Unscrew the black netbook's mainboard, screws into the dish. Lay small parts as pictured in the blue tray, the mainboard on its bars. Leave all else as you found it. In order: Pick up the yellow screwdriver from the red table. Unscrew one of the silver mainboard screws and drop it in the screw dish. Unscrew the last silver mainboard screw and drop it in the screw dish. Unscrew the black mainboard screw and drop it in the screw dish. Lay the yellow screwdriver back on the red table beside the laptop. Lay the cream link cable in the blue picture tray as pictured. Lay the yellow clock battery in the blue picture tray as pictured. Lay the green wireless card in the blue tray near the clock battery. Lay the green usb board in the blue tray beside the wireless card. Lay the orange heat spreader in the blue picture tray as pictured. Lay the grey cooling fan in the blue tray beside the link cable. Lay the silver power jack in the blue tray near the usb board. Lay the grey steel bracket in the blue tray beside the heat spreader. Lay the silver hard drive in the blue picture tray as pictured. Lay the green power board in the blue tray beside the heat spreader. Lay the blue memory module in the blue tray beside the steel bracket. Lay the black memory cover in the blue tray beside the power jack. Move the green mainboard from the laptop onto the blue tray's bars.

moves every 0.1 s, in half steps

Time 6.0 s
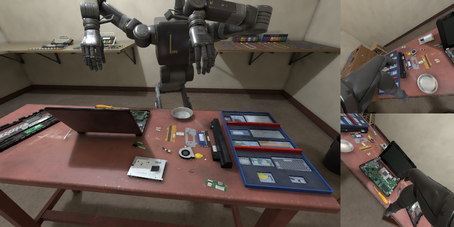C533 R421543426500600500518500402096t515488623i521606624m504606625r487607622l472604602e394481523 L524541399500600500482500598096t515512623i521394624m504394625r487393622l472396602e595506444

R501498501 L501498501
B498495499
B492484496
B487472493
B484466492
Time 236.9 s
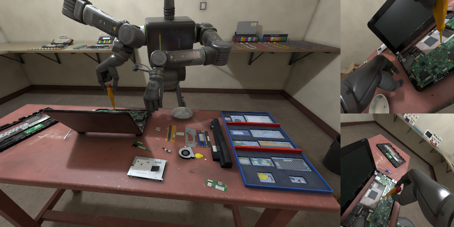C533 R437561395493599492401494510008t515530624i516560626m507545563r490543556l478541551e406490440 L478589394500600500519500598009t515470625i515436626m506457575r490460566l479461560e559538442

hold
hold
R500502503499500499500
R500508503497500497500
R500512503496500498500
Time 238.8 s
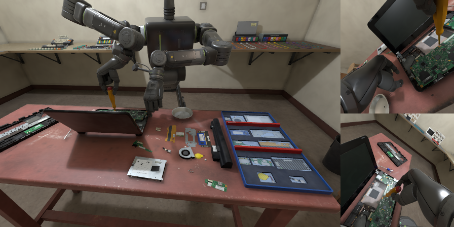C533 R437564395495599490401496510007t516530624i515561626m507545563r490543556l478541551e405492440 L478589394500600500519500598009t515470625i515436626m506457575r490460566l479461560e559538442

hold
hold
hold
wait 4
R501496501
R501492501
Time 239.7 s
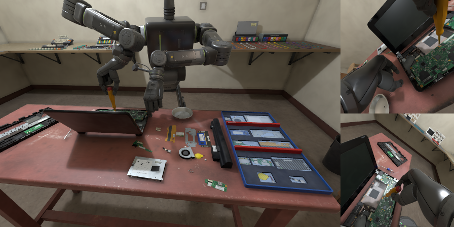C533 R437564395495599490401496510007t516530624i515561626m507545563r490543556l478541551e405492440 L478589394500600500519500598009t515470625i515436626m506457575r490460566l479461560e559538442

R500490503t500510498
R500494506
R500500506
R501506504
hold
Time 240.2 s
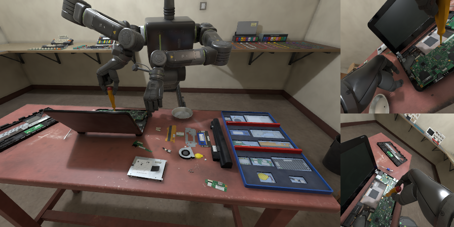C533 R436565396495599490401496510007t515530624i515561626m507545563r490543556l478541551e404492440 L478589394500600500519500598009t515470625i515436626m506457575r490460566l479461560e559538442

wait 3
L501498501
hold
hold
R501496501
R501492501
R501492501
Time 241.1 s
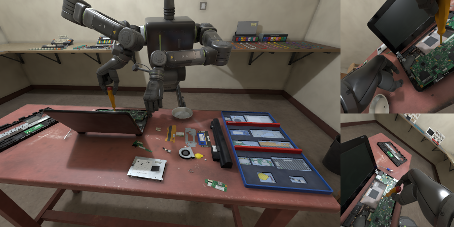C533 R436564396495599490401496510007t515530625i515561626m507545563r490543556l478541551e404492440 L478589394500600500519500598009t515470625i515436626m506457575r490460566l479461560e559538442

hold
R503494503
R504496502
hold
R503498500
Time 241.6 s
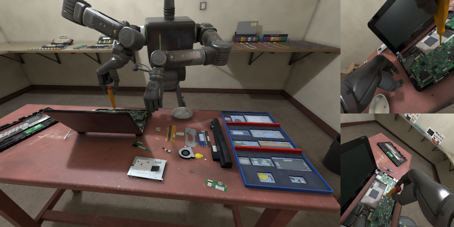C533 R437564396495599490401496510007t515530625i515561626m507545563r490543556l478541551e405492440 L478589394500600500519500598009t515470625i515436626m506457575r490460566l479461560e559538442

hold
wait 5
R503498503
R503502503
R503506503
hold
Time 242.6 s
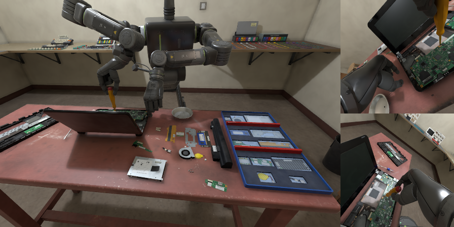C533 R437564396495599490401496510007t515530625i515561626m507545563r490543556l478541551e405492440 L478589394500600500519500598009t515470625i515436626m506457575r490460566l479461560e559538442

hold
R501502501
hold
hold
hold
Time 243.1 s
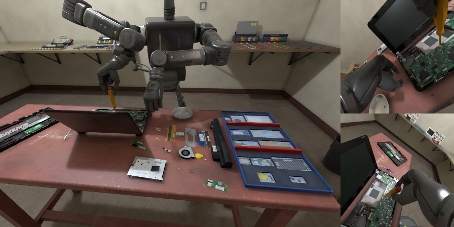C533 R437565396495599490401496510007t515530625i515561626m507545563r490543556l478541551e405493440 L478589394500600500519500598009t515470625i515436626m506457575r490460566l479461560e559538442

hold
hold
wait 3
Rt500510497
hold
hold
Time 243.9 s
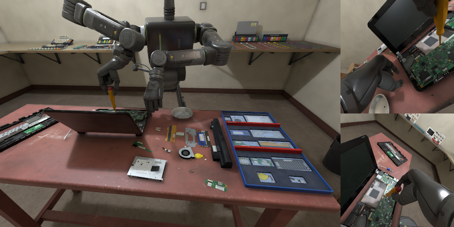C533 R437565395495599490401496510007t515531624i515561626m507545563r490543556l478541551e405493440 L478589394500600500519500598009t515470625i515436626m506457575r490460566l479461560e559538442

hold
hold
hold
hold
hold
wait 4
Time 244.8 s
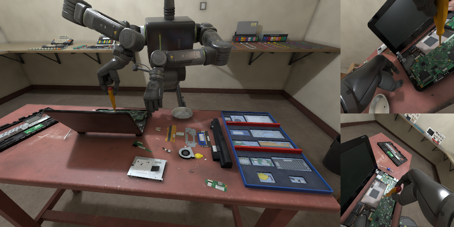C533 R437565395495599490401496510007t515531624i515561626m507545563r490543556l478541551e405493440 L478589394500600500519500598009t515470625i515436626m506457575r490460566l479461560e559538442

hold
hold
hold
hold
hold
R499500501500456500500e472494520
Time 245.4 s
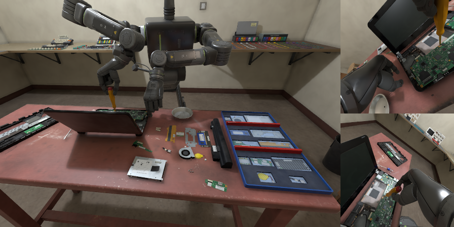C533 R437565395495599489400496508007t515531624i515561626m507545563r490543556l478541551e405493440 L478589394500600500519500598009t515470625i515436626m506457575r490460566l479461560e559538442

R496500501500410500500
R494502505501388499500e406524561
R496502504501386499500e392560569
R497502500499384499500e390580581 L501498501
R496502498499386499500
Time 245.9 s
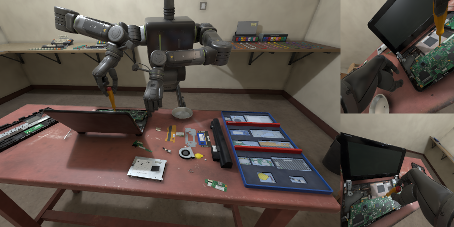C533 R436565395507599491436497423007t516531624i515561626m507545563r490543556l478541551e384501455 L478589394500600500519500598009t515470625i515436626m506457575r490460566l479461560e559538442

R497502500499388501500
R499502499499392501500
R499502499500398500500
R499502499499408499500
R501502499499414499500
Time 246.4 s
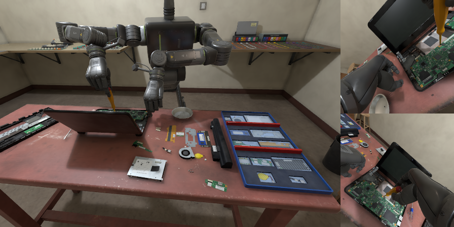C533 R436565394511599499519497402007t515531624i515561626m507545563r490543556l478541551e369514473 L478589394500600500519500598009t515470625i515436626m506457575r490460566l479461560e559538442

R501502499499418499500
R500502497501420499500
R500502497501418499500
R504500499499414499500e515510464 Le497498500
R506500500499410499500
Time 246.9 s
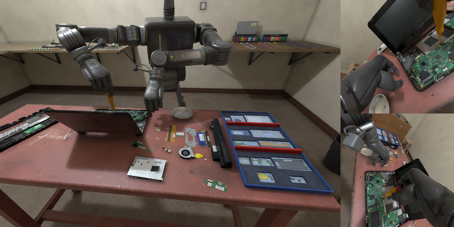C533 R436565393509599506579497439007t515531624i515561626m507545563r490543556l478541551e370516471 L478589394500600500519500598009t515470625i515436626m506457575r490460566l479461560e559538442

R506502500501402499500
R507500499501392499500
R508500500499386499500
R508500503499384499500
R508500506500384500500
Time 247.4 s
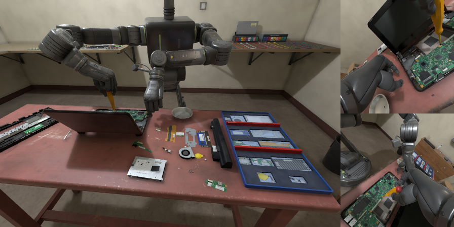C533 R437565393501599511596496529007t515530624i515561626m507545563r490543556l478541551e383516451 L478589393500600500519500598009t515470625i515436626m506457575r490460566l479461560e559538442

R508502506501384501500e592490417
R507500507501384501500e591484428
R504500507501384501500e585486442
R504502507501386501500e578470457
R504500507501390501500e572444471
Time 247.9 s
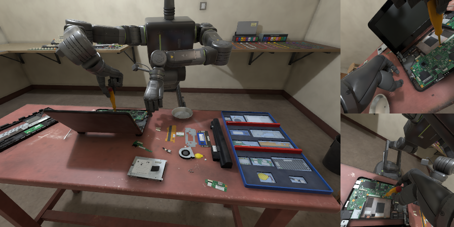C533 R438565394491599506528497596007t515531624i515561626m507545563r490543556l478541551e404512434 L478589394500600500519500598009t515470625i515436626m506457575r490460566l479461560e559537442

R501500507501416501500e551448485
R500500506501456501500
hold
hold
hold
